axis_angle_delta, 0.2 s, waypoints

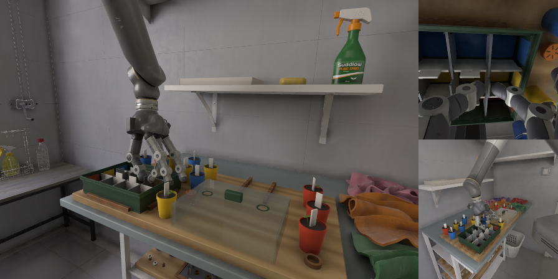R 406 302 82, -6 -20 -98, 61 -78 12, 9, tips 0 -17 176, 30 100 174, 0 15 178, -30 99 174. Base. Camera 326 -269 294, 42 89 -19, 91 -42 3

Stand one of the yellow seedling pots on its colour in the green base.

gripper: 1.3; thumb: 0.0 -0.3 0.0; index: 0.0 1.6 -1.0; middle: 0.0 0.2 0.0; ring: 0.0 1.7 -1.1
base: 0.0 0.0 0.0
